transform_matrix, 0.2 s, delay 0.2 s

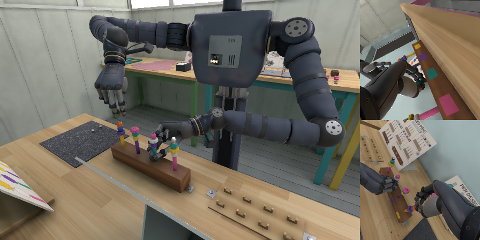R 498 -200 175, 5 2 -100, 88 47 6, 4, tips 15 37 124, 25 57 126, 6 54 124, -10 43 56, -22 42 51. L 522 -73 65, 96 -11 -25, 12 99 0, 0, tips 15 -39 123, 22 -56 126, 6 -52 125, -10 -43 56, -22 -42 51. Base. Camera 885 204 407, -79 -41 -46, -45 89 -3
right matrix: -0.467 0.882 0.053 0.498 0.884 0.467 0.017 -0.200 -0.010 0.055 -0.998 0.175; gripper: 0.004; thumb: 0.015 0.037 0.124; index: 0.025 0.057 0.126; middle: 0.006 0.054 0.124; ring: -0.010 0.043 0.056; little: -0.022 0.042 0.051
left matrix: -0.253 0.118 0.960 0.522 0.032 0.993 -0.114 -0.073 -0.967 0.002 -0.255 0.065; gripper: 0.000; thumb: 0.015 -0.039 0.123; index: 0.022 -0.056 0.126; middle: 0.006 -0.052 0.125; ring: -0.010 -0.043 0.056; little: -0.022 -0.042 0.051
base: 0.000 0.000 0.000

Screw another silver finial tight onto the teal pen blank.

right matrix: -0.691 0.720 0.061 0.507 0.723 0.690 0.036 -0.121 -0.016 0.069 -0.997 0.174; gripper: 0.000; thumb: 0.016 0.044 0.122; index: 0.023 0.051 0.123; middle: 0.006 0.052 0.123; ring: -0.010 0.042 0.056; little: -0.021 0.041 0.052
left matrix: -0.253 0.123 0.959 0.516 0.031 0.992 -0.119 -0.074 -0.967 0.000 -0.255 0.066; thumb: 0.020 -0.072 0.105; index: 0.019 -0.034 0.115; middle: 0.004 -0.035 0.114; ring: -0.010 -0.044 0.056; little: -0.021 -0.041 0.051
